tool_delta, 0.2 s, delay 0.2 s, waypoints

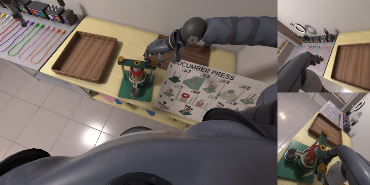R 70 443 349, 1 100 0, -91 0 41, 21, tips 16 28 124, 23 63 125, 7 65 124, -10 43 56, -22 42 51. L -367 223 375, 0 100 0, 46 0 -89, 96, tips 15 12 123, 21 -106 124, 4 -106 125, -13 -107 122, -28 -104 102. Base. Head -12 66. Camera 653, 0 91 41, 100 0 0

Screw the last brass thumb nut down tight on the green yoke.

R498501500500501579486t502519494i499493498m500492497r500500500l501499501 L499500500500499502500 B500500500 E496497
